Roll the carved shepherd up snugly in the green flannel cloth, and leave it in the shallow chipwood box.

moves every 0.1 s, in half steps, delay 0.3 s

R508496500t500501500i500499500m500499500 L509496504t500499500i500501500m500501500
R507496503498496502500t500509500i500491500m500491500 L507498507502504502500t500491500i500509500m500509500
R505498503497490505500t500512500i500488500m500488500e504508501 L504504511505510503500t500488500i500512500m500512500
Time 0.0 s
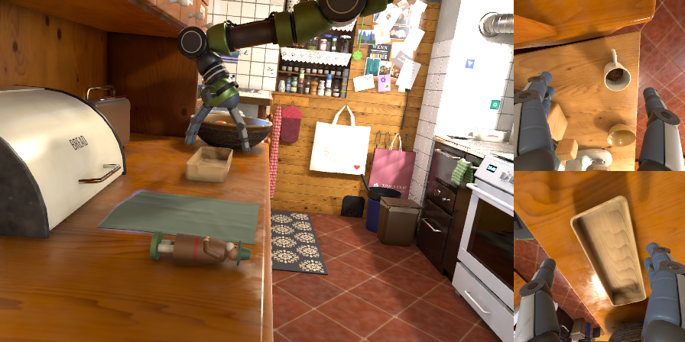C513 R480539491500600500405500530126t500425646i512574647m488574647e544453485 L462511270500600500595500470126t500575645i512426647m488426647e519439320

R504500507493480507500t500511499i500489499m500489499 L502514520510520508500t500489500i500511500m500511500
R502502510490468510500t500510499i500490499m500490499 L502524530515530511500t500489500i500511500m500511500
R501498514486452511500t500511500i500489500m500489500 L501532547517542515500t500489500i500511500m500511500
R503496516484440511500t500512500i500488500m500488500 L500538561518552519500t500489500i500511500m500511500
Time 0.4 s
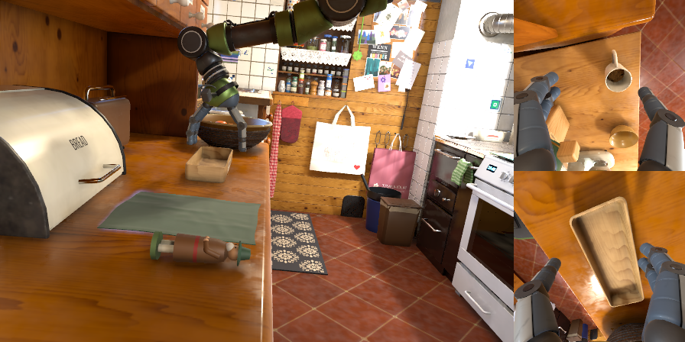C513 R480539491499600499404499527111t500435646i512563647m488563647e544452485 L462511271499600502594501467111t500565646i512436647m488436647e519440320

R506494517484432509500t500512500i500488500m500488500 L502540579512556520500t500489500i500511500m500511500
R509494516485428507500t500512500i500488500m500488500 L509538594506556521500t500489500i500511500m500511500
R513494514487424505500t500512500i500488500m500488500 L515532615500554520500t500489500i500511500m500511500
R516494511488422502500t500512500i500488500m500488500 L521528633498550519500t500489500i500511500m500511500
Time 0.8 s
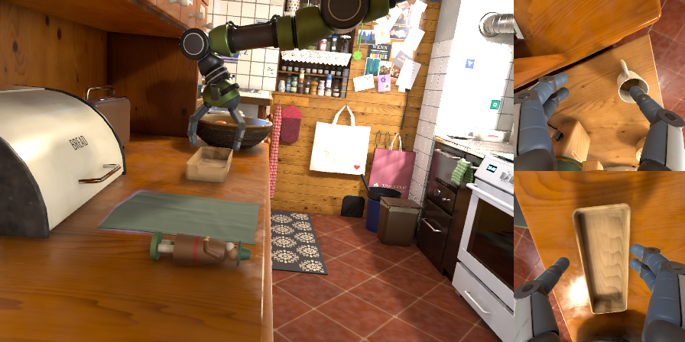C513 R479539493494599489400494498084t500449645i512550647m488550647e546456486 L461517279492599513582514445086t500552646i512449647m488449647e525458324

R522494508490422500500t500512500i500488500m500488500 L523522642495546515500t500495499i500504499m500504499
R526494505492422500500t500512500i500488500m500488500 L526520648492540512500t500484497i500513498m500513498
R533496500494422499500t500512500i500488500m500488500 L528516647489536508500t500495499i500504499m500504499
R536496497496422501500t500506500i500496500m500496500 L528516649489532506500t500485497i500512498m500512498
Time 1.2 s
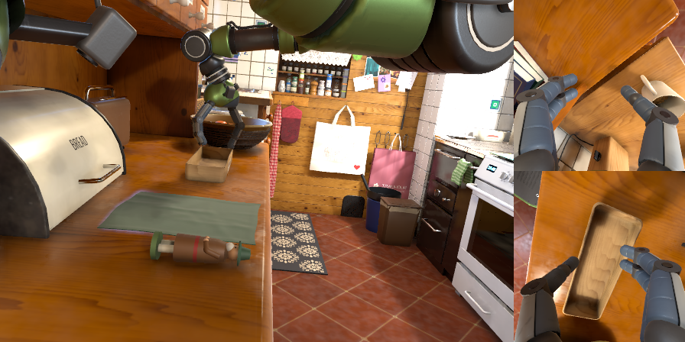C513 R480539495499598479411490456056t500463646i512536647m488536647e548459486 L463523299486597517559522422060t500539646i512462647m488462647e536481337

R544496495498422500500t500509497i500493498m500493498 L530512647491532504500t500506501i500497501m500497501
R552494494498422502500t500504500i500496500m500496500 L530512649491532504500
R561490490499424506500t500503500i500496500m500496500 L530510649491532504500t500509502
R567488489502424510500i500499500m500499500 L532512649491532506500
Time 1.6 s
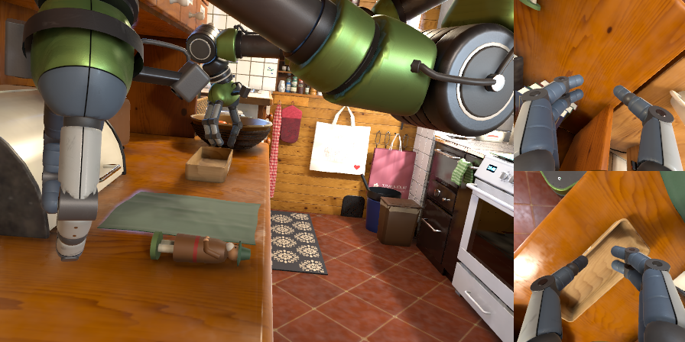C513 R485538495509597478441487421033t500475645i512525647m488525647e554469483 L467527324484598514539519410038t500527644i512471645m488471645e548494352

R575484487503424514500t500514495i500489497m500489497 L532510649491532506500
R579482486505422515500t500500501i500500501m500500501 L534510648493532504500i500499500m500499500
R585480485505420515500t500507498i500494499m500494499 L532510649493532504500
R585480485506420517500t500494503i500503502m500503502 L534510646493530504500
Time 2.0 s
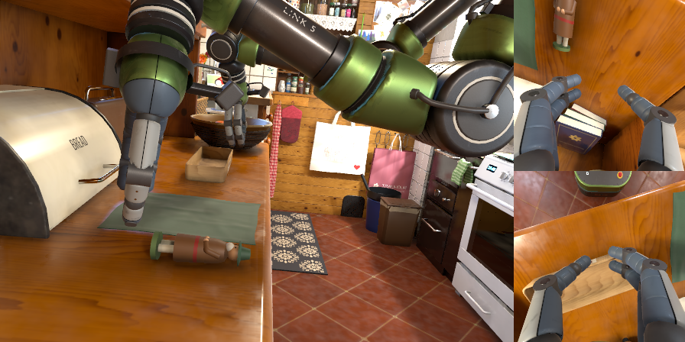C513 R495537494514598484483486402024t500479645i512521646m488521646e568485478 L472529350484598511521514403053t500536646i512466647m488466647e557501364

R587480485506418517500i500502501m500502501 L532510647491530506500
R587480485506418519500 L534510648491530506500
R587478485508418519500 L534508648493532506500
R587478485508420519500t500499500i500501500m500501500 L536508646493532506500
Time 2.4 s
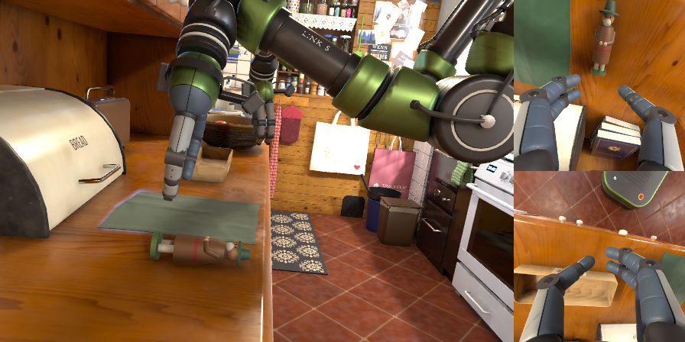C513 R509534491510599493531490405016t500483645i512517646m488517646e589500474 L477531376483598509502509400053t500536646i512465647m488465647e565504372

R581480486509426516500 L534508636493530506500
R575482487507434515500 L529508623493526506500
R559486490507448513500 L524506597496520503500
R543490491504462509500 L516504570498514502500
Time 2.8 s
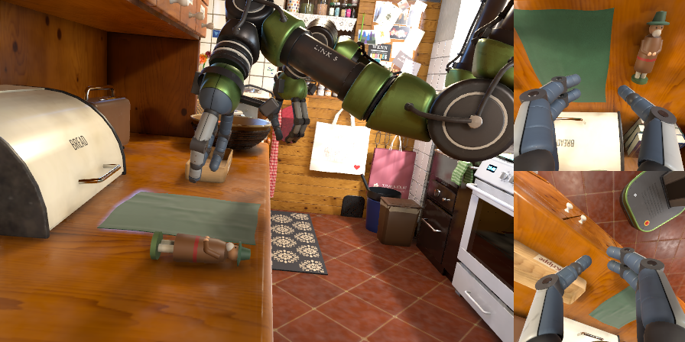C513 R523530489501600500573500431022t500480646i512519647m488519647e612508473 L483533401481598507483503402053t500536646i512465646m488465647e570505379

R525494495503476505500 L510502541500510502500
hold
L503498504500502500500
hold
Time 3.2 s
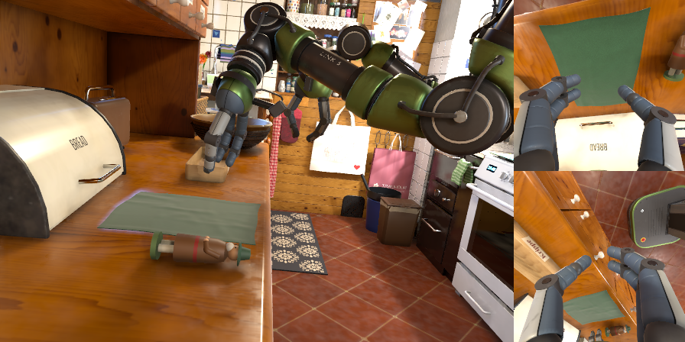C513 R533528487493600503590508456023t500480646i512519647m488519647e630509472 L487534418480598506472500404053t500536646i512465646m488465646e571504384

hold
hold
hold
hold
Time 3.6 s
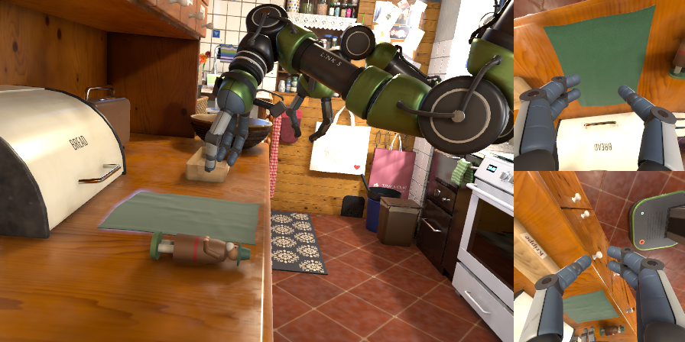C513 R533528487492600503591509459023t500480646i512519647m488519647e633509472 L487534419480598506470500405053t500536646i512465646m488465647e571504385

R504498497 L504498499
hold
hold
L502498498
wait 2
B500500502
L502498500 B502503512
B504507529
B506511547
